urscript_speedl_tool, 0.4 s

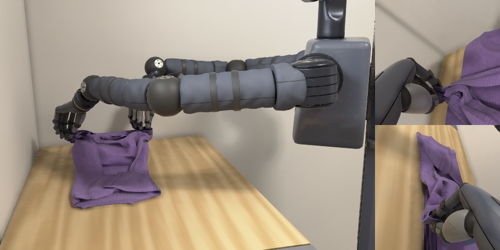R -140 341 1368, -7 100 -1, -28 -3 -96, 0, tips 14 40 123, 21 48 125, 4 48 125, -13 47 122, -28 49 109. L -374 340 1315, -28 96 8, 62 24 -75, 0, tips 15 -45 124, 20 -59 126, 3 -46 125, -12 -47 122, -28 -49 109. Base. Camera 1226, 0 23 97, 100 2 0

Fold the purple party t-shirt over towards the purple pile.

speedl(in_tool([-0.001, 0.000, 0.002, 0.00, 0.00, 0.00]), a=5) # right
rq_move(254) # right
set_thumb([0.000, 0.000, 0.000]) # right
set_index([0.000, 0.000, 0.000]) # right
set_middle([0.000, 0.000, 0.000]) # right
set_ring([0.000, 0.000, 0.000]) # right
set_little([0.000, 0.000, 0.000]) # right
speedl(in_tool([0.000, 0.000, 0.000, 0.00, 0.00, 0.00]), a=5) # left
rq_move(255) # left
set_thumb([0.000, 0.000, 0.000]) # left
set_index([0.000, 0.000, 0.000]) # left
set_middle([0.000, 0.000, 0.000]) # left
set_ring([0.000, 0.000, 0.000]) # left
set_little([0.000, 0.000, 0.000]) # left
set_base([0.000, 0.000, 0.000])
